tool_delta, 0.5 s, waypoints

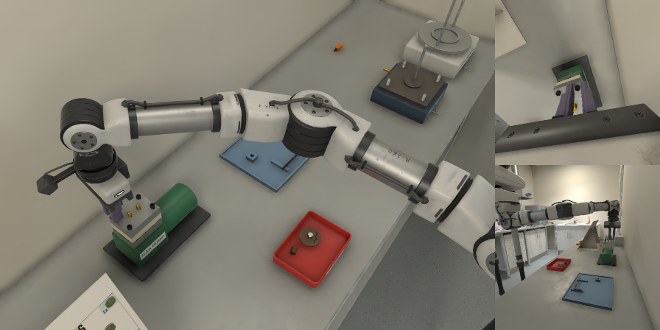R -236 719 509, 1 100 -1, -70 1 71, 14. Base. Camera 866, 2 75 66, 100 -3 0

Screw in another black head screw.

R500500501501500358500 B500500500
